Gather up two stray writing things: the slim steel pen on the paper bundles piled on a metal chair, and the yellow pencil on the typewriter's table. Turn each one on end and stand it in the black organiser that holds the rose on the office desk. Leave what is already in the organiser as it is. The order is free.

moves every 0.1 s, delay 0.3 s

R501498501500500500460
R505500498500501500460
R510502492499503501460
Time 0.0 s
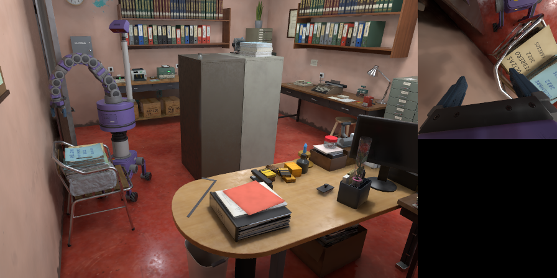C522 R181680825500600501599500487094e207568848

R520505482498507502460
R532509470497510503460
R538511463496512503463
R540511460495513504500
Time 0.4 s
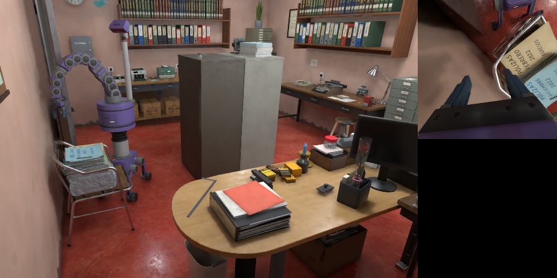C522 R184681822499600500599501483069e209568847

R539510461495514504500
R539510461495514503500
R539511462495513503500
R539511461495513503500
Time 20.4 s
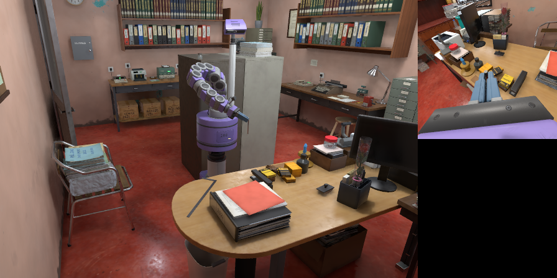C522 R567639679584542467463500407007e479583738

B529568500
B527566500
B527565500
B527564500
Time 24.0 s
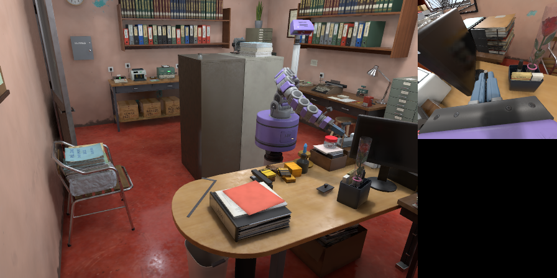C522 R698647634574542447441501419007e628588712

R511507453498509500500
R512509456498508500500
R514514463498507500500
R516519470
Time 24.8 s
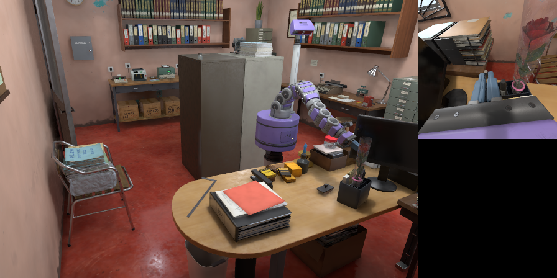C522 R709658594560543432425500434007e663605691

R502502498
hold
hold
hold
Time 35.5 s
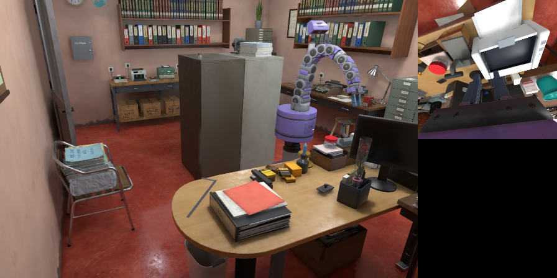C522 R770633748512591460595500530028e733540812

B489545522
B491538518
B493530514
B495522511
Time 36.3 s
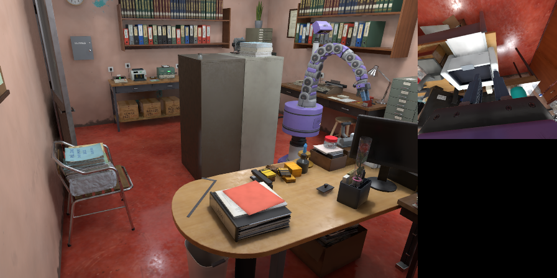C522 R805633788517591461591500541028e762540848

B512510518
B516514525
B520517531
B523520538
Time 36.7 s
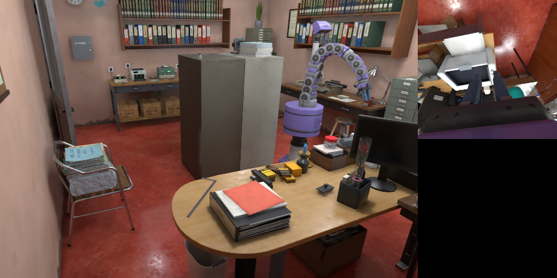C522 R809633788519591462590500543028e765540849

B527524545
B531527550
B534530555
B537533561
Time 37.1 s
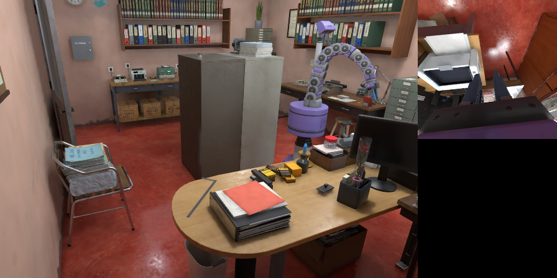C522 R831633798522591464585500552028e780540854

B540535565
B542538569
B544541573
B547543577
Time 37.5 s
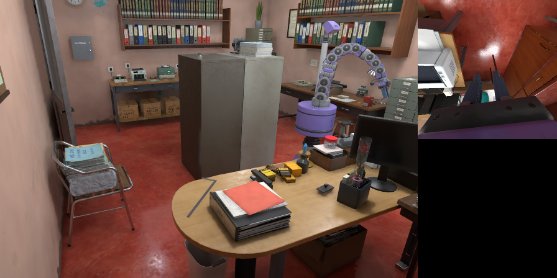C522 R866633818528591469575500566028e804540865

B548544579
B549546582
R499498502 B550547584
B550547584
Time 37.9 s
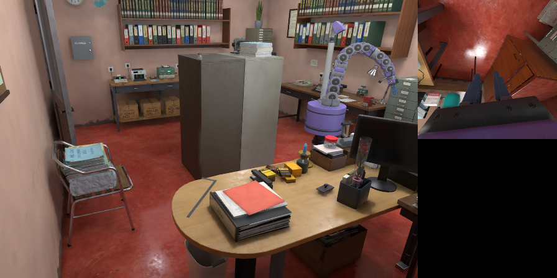C522 R904633853534591475558500581028e833540884

B550547584
B551548585
B550547584
B549546582
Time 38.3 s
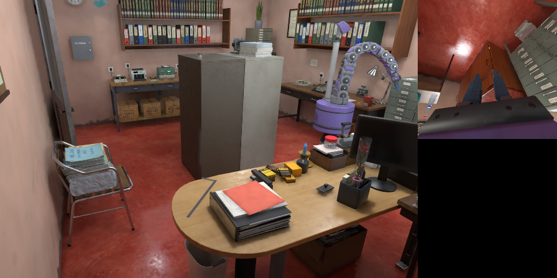C522 R937633901539591485536500593028e860540913

B548545580
B547544579
B545542575
B544539572
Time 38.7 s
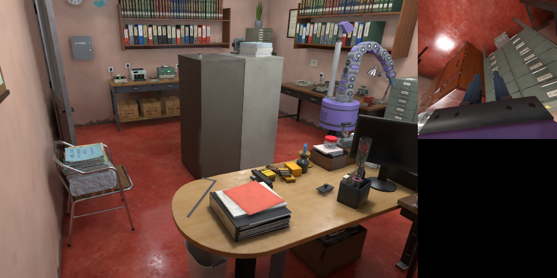C522 R956633955542591495511500599028e879540948

B541537568
B538535563
B536532558
B533529553
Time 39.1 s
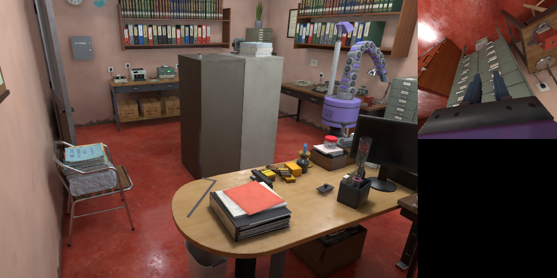C522 R962633999542591504489500599028e889540983

B529526548
B526522542
B522519535
B518515529
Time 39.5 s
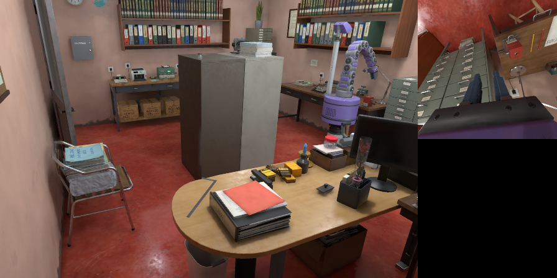C522 R958633999540591511472500596028e890540999

B514512522
B509508515
B505504508
hold
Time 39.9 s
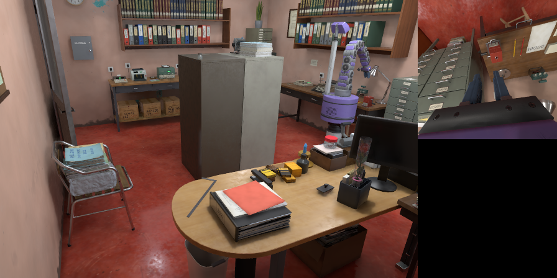C522 R952633999539591516462500593028e889540999

hold
hold
hold
hold
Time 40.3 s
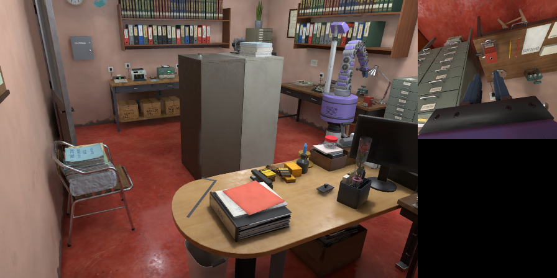C522 R951633999539591517460500592028e888540999

R501504503
R503512509
R506525518
R508535526
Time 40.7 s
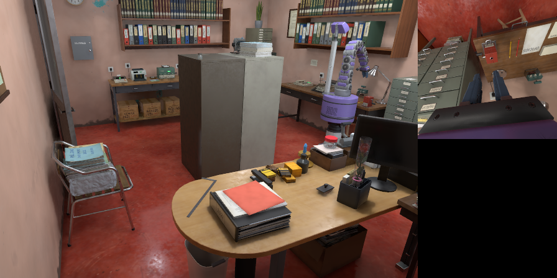C522 R951633999539591517460500592028e888540999

R509540530
R508541530
R508540529
R509539529
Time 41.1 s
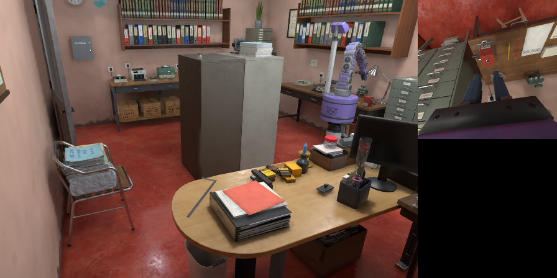C522 R954646999538591516460501592028e893547999

R509540530
R509539530
R509541529
R510540529
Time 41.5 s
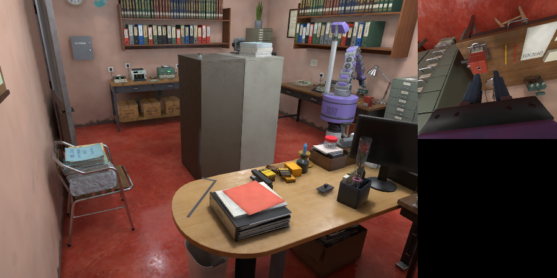C522 R958664999538591516460501592028e900560999

R510539530502499499500
R510539529
R511538529
R509539527
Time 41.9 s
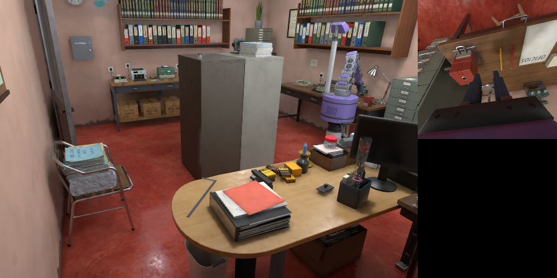C522 R961682999538591515460501592028e906577999

R507540523
R507538519
R505536511
R502531504
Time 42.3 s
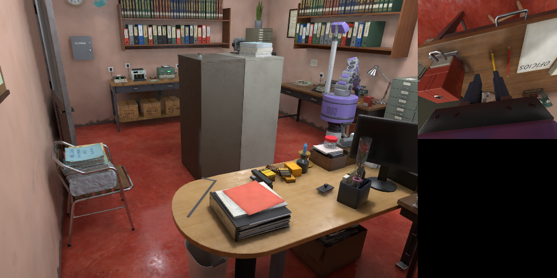C522 R965700999539591516460501592028e912596999

R501520501
R501512499
R501504499
hold
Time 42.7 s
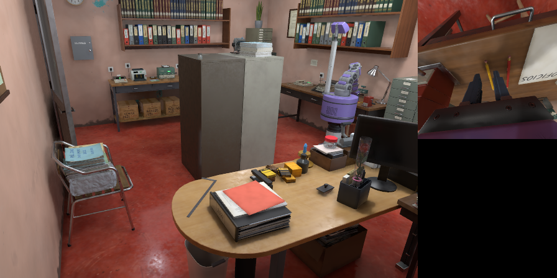C522 R966716999538591516460500592028e917612999

hold
hold
hold
R501500499500499500500
R502503499
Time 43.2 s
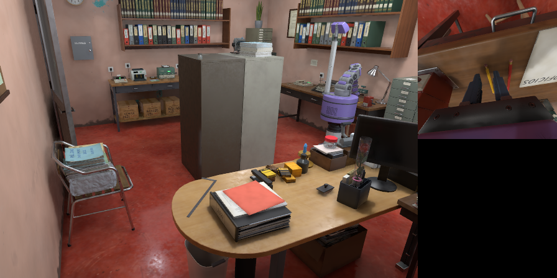C522 R966718999539591517460500591028e918616999

R502504499
R502503499
R501503499500499500500
R501503499
R501503499
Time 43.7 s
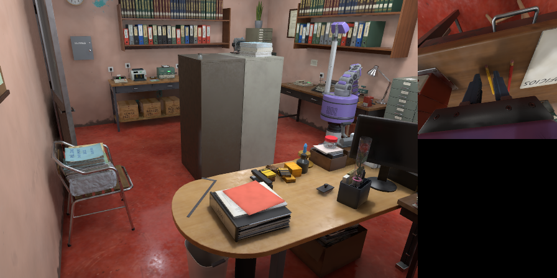C522 R967720999538591517459500591028e919617999

R501503499
R500504499
R500503499
R500503499
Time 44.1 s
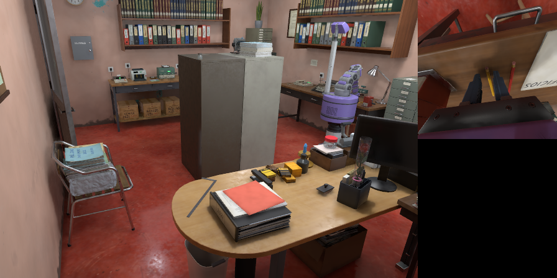C522 R967722999538591518458500591028e920619999

R500503499
R500498499
hold
hold
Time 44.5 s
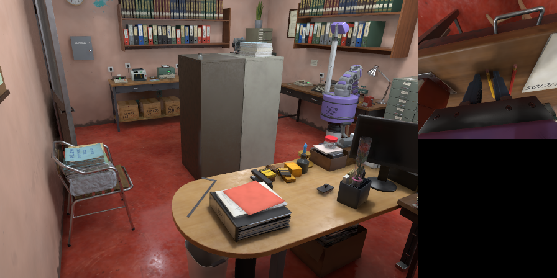C522 R967723999538591518458500591028e921621999

hold
hold
hold
hold
R500498499500500500472
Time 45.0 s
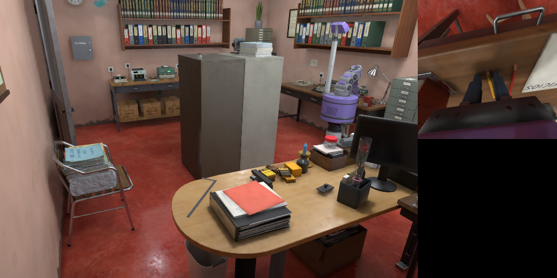C522 R967723999538591518458500591028e921620999

hold
hold
hold
hold
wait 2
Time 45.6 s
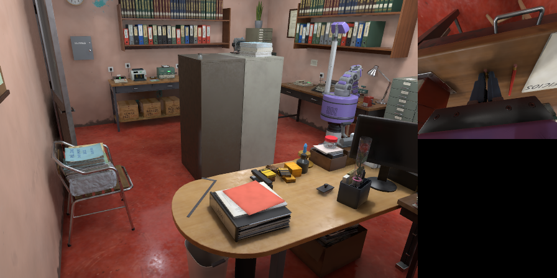C522 R967723999538591518458500591007e921620999

hold
R498491499
R496482498
R493468496
R491456495
R490449495
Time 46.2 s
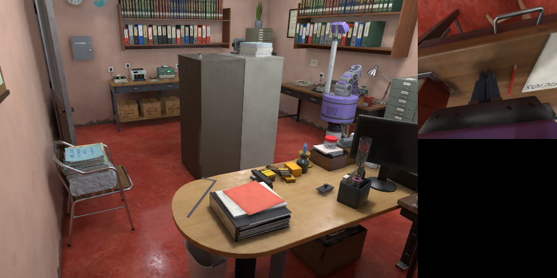C522 R967722999538591518458500591006e920619999

R490449495
R490450493500502502500
R491450490502504503500
R493456484504507506500
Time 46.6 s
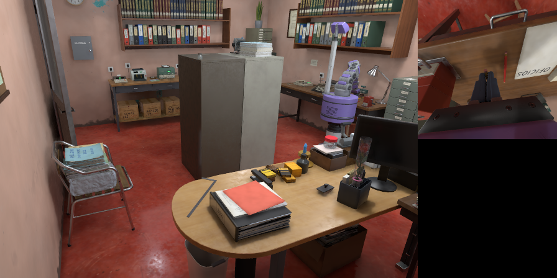C522 R964705999539590519458499591006e913603999

R494463481506510510500
R496473479508512512500
R497478479509513512500
R498479479509513512500
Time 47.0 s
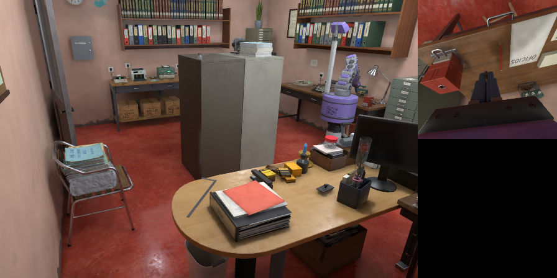C522 R961685999536591520463494593006e908584999

R498479479509513511500
R497479479509513511500
R498479480509512512500
R499478480509512512500
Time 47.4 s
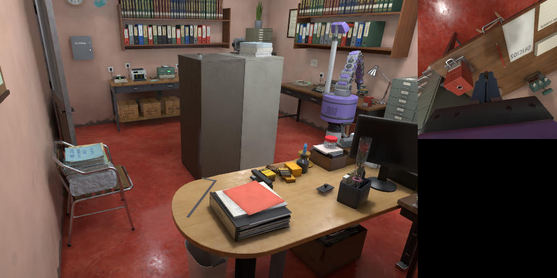C522 R959675999524593526483477596006e914572999

R498479479509513512500
R497480479508513512500
R498479479508513512500
R499478480509512512500
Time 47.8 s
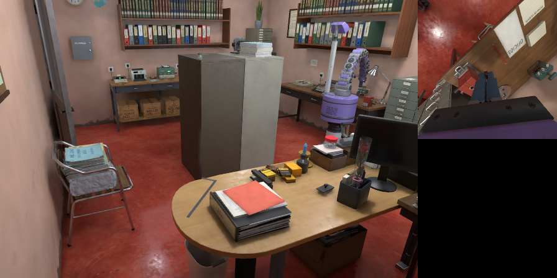C522 R958666999514592536506463593006e919565999

R499478479510512512500
R499479479509513511500
R499478480509513511500
R498477480509512512500
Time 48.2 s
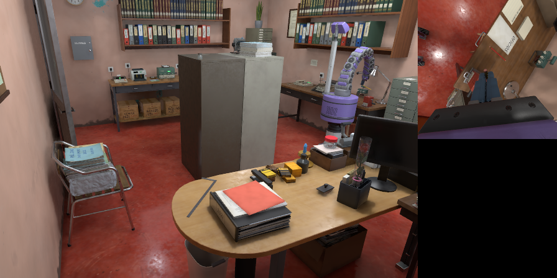C522 R957658999506589545531455584006e923560999

R498478479509512512500
R498479480509513512500
R499478480509513512500
R499477480509512511500
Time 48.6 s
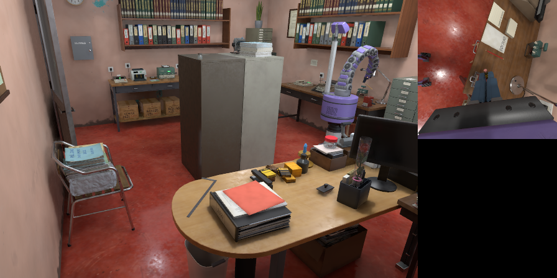C522 R957649999502583556553451569006e924556999

R499478480509512511500
R499479480509512512500
R499478480509512512500
R499477480509512511500
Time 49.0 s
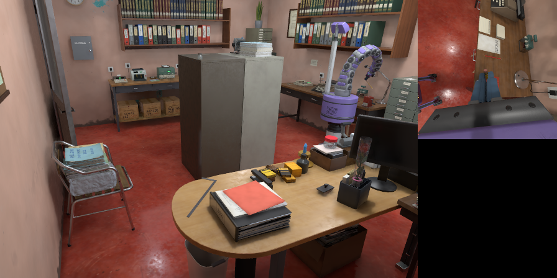C522 R957638999501573568575455548006e923554999

R498477481509512511500
R499478481509512511500
R500478480509512511500
R499478480510512511500
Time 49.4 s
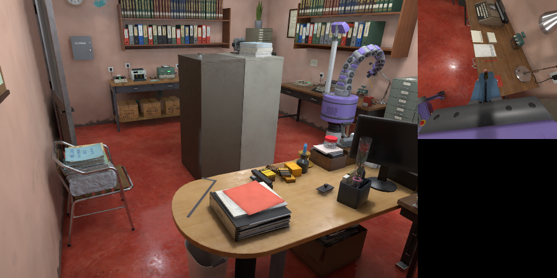C522 R957631999502565576588463529006e920554991

R499478481509512511500
R499477481509512511500
R499478481509512511500
R499480482508511510500
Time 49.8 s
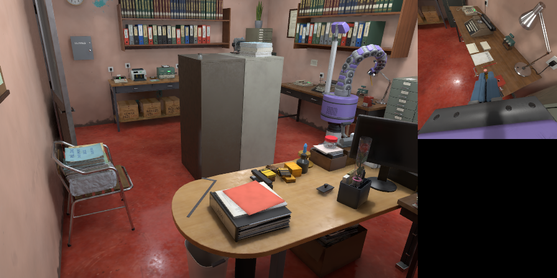C522 R957621999507555583597476507006e915553979

R500483484507509508500
R500488489505507506500
R499492494503504504500
R498495498
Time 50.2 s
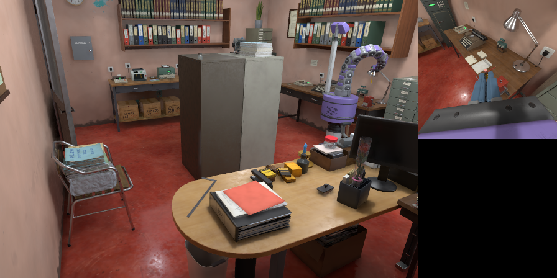C522 R957613999515546588599493487006e907552969

hold
hold
hold
hold
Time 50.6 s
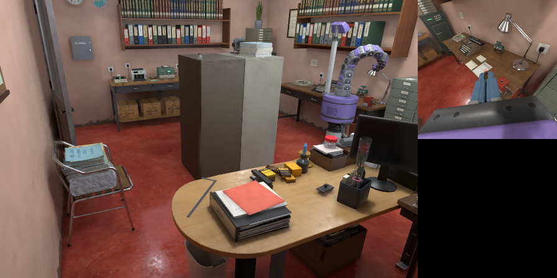C522 R958609999518542589598500480006e904552967

hold
R497498501
hold
R497499501
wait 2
B499500499
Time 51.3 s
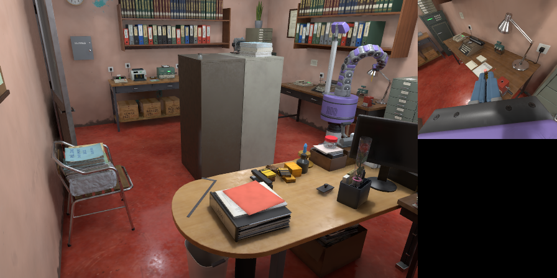C522 R957609999518542589598500480006e904552967

B497498496
B494494490
B490491483
B486488477
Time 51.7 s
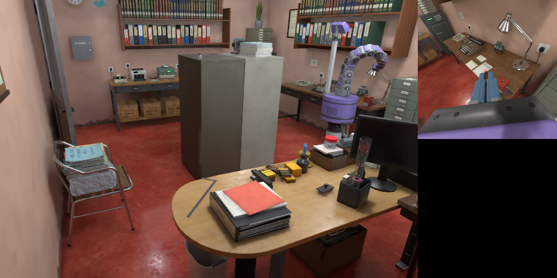C522 R957609999518542589598500480006e904552966

B483485472
B479482466
B475479460
R499498497 B471476454
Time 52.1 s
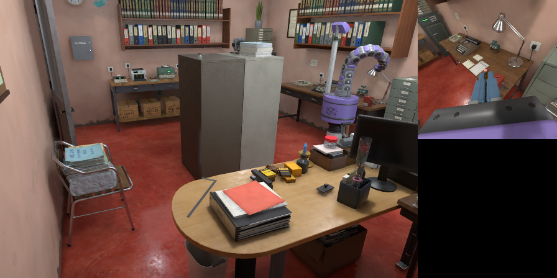C522 R959609999523542588597500475006e902552959

B468474449
B465472444
B462470440
B460468436
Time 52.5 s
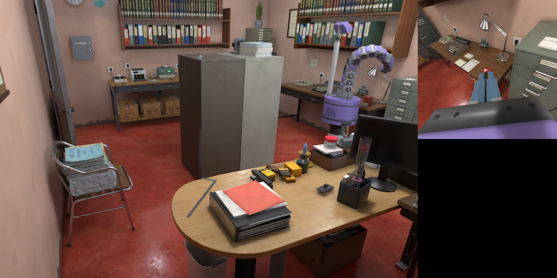C522 R964609999536542583592500461006e894552932

B457466431
B454465428
B452463426
B451462423
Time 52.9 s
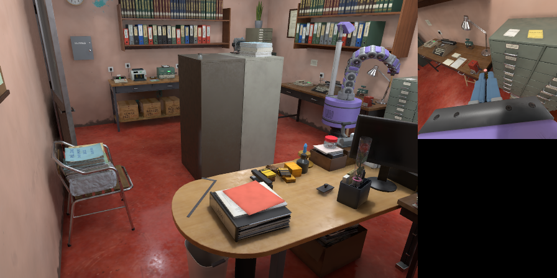C522 R962609968549542576584500446006e883552911

B449460419
B447460418
B446459416
B445458415
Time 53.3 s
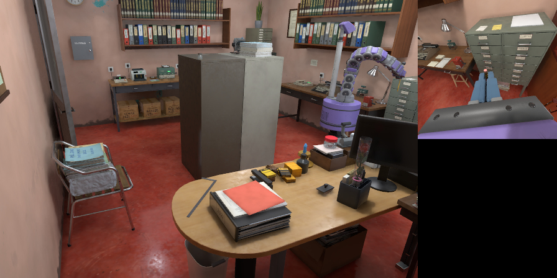C522 R949609917565542563570500428006e859552880

B445458414
B445458414
B446459416
B446459416
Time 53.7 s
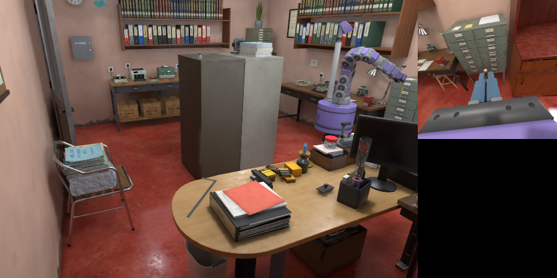C522 R921609865579542545549500413006e825552852

B447460417
B448460418
B449461421
B451462423
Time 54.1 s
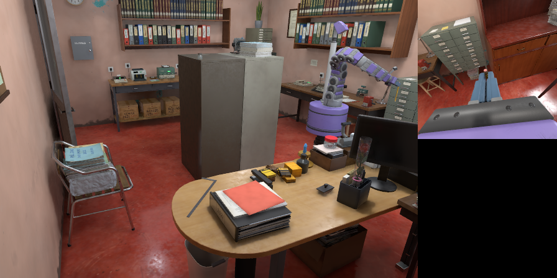C522 R880609822588542523525500403006e785552834

B453463425
B456465430
B457467433
B459468437
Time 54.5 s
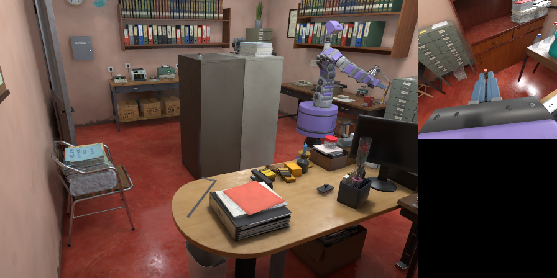C522 R834609792591542502502500400006e743552826

B463470441
B466473445
B469476451
B473478456
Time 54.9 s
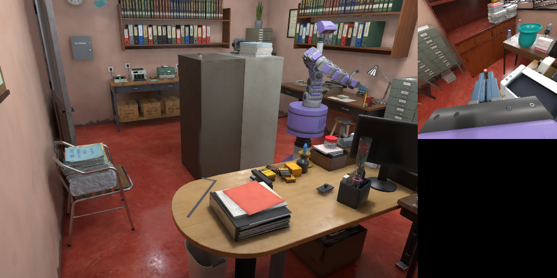C522 R791609776589542484482500402006e708552828

B476480461
B480483467
B484486474
B487489479
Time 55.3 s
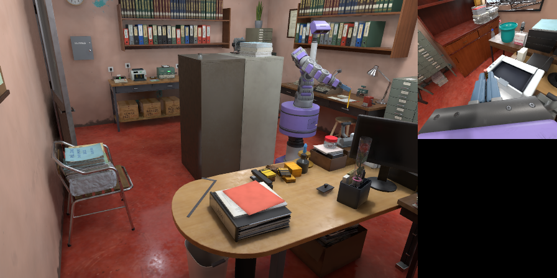C522 R758609770586542471468500405006e683552834

B491492485
B495495491
hold
B505495498
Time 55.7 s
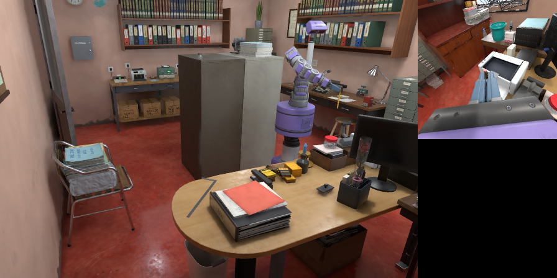C522 R741609769583542464461500408006e669552839

B513488497
B520479494
B527472492
B533465490
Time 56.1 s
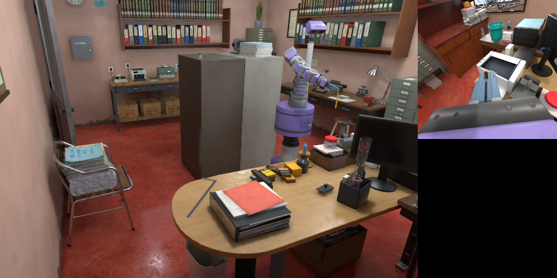C522 R739609768583542463459499409006e666552839

B538461488
B542457486
B546454485
B547453485
